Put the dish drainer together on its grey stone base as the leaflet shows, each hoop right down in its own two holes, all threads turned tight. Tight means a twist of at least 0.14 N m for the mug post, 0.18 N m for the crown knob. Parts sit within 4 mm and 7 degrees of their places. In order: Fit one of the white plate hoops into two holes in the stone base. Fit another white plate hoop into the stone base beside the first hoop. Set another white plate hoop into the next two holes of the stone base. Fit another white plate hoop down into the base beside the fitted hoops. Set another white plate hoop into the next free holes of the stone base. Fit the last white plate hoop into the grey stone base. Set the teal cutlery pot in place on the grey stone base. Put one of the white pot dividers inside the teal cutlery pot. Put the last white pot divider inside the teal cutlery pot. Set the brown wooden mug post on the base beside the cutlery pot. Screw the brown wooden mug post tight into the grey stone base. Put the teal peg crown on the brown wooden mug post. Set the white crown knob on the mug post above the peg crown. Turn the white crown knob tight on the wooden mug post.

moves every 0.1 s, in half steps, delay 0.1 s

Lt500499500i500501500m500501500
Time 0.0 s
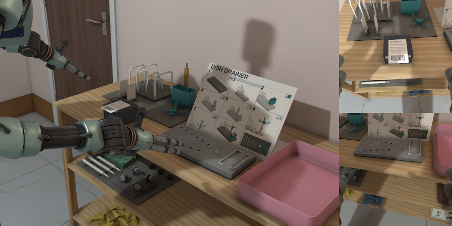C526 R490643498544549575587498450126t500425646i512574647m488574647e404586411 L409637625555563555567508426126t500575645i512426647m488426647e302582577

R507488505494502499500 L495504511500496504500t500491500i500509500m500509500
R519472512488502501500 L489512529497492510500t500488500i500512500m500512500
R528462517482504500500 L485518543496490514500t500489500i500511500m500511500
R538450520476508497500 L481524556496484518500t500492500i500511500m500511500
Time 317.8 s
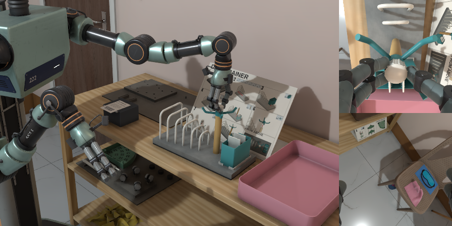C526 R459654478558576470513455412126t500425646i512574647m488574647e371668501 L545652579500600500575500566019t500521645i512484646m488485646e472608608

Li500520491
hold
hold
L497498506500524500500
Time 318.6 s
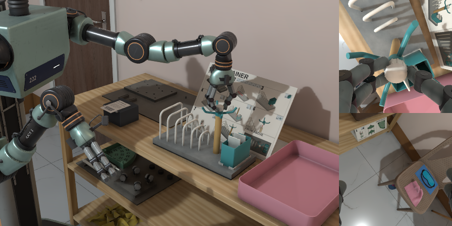C526 R459654478558576470513455412126t500425646i512574647m488574647e371668501 L545652579499600500595501530020t500521645i512483647m488486646e473607608

hold
Lt500489496i500511496m500508497
Lt500499500i500501500m500501500
Lt500502500i500499500m500499500
Lt500503500i500498500m500497500
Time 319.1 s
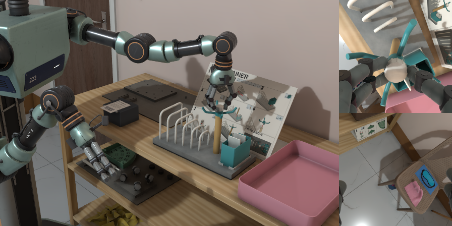C526 R459654478558576470513455412126t500425646i512574647m488574647e371668501 L545652579499600500596501529022t500522645i512482647m488485646e473606608

L495498507t500503500i500497500m500496500
Lt500504500i500494500m500492500
Lt500503500m500491500
Lt500501500m500492499
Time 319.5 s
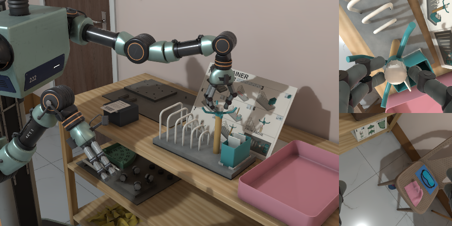C526 R459654478558576470513455412126t500425646i512574647m488574647e371668501 L545652580499600500596501529031t500526645i512477647m488479647e472607608

Lt500499500m500497500
hold
L498482502498500498500m500501500
L498456504m500501500
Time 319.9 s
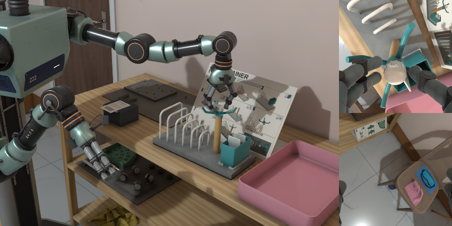C526 R459654478558576470513455412126t500425646i512574647m488574647e371668502 L545652579499600500596501529035t500526645i512475647m488474647e473607608

L498442518490500501500t500509500i500491499m500492500
L504446539477500505500t500513500i500487499m500488500
L508460557467500508500
L511466566463500508500i500493500
